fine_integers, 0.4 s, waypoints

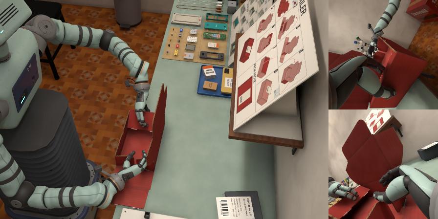R 536 -110 871, 1 99 -14, 98 2 22, 25, tips 14 22 104, 17 59 105, 4 60 106. L 532 65 854, 37 -19 -91, 5 98 -18, 52, tips 11 -8 104, 17 -74 106, 4 -72 105. Base. Camera 747 -770 1935, -11 63 -76, 99 16 -1
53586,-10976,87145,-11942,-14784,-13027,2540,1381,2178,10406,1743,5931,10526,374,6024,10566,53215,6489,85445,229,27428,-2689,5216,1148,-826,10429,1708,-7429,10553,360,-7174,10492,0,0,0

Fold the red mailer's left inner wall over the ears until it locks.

53593,-10941,86930,-11945,-14749,-12993,2729,1242,1963,10423,1739,5939,10523,306,5969,10564,53295,6885,84127,785,28416,-407,2955,1333,-2385,10296,1702,-6385,10502,363,-6491,10445,9,-19,-1
